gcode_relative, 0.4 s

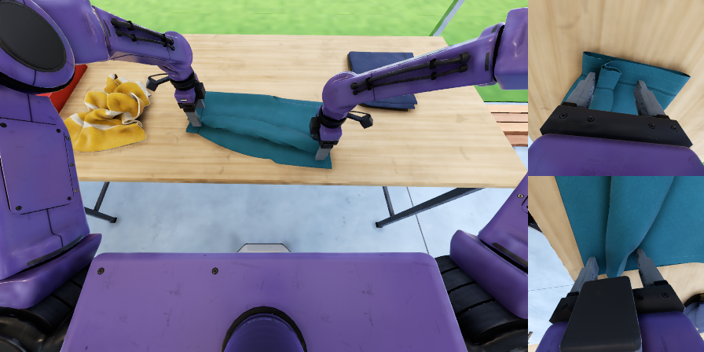R 468 -173 28, 2 0 -100, 100 1 2, 70. L 594 223 34, 2 0 -100, 100 -1 2, 70. Base. Head 0 64. Camera 112 0 544, 44 0 -90, 0 -100 0

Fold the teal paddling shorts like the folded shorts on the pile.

T1 G91 G1 X-9.3 Y5.0 Z-0.3 A0.0 B5.0 C0.0 S70.4
T2 G91 G1 X-10.5 Y-5.8 Z-0.3 A0.0 B4.8 C0.0 S69.9
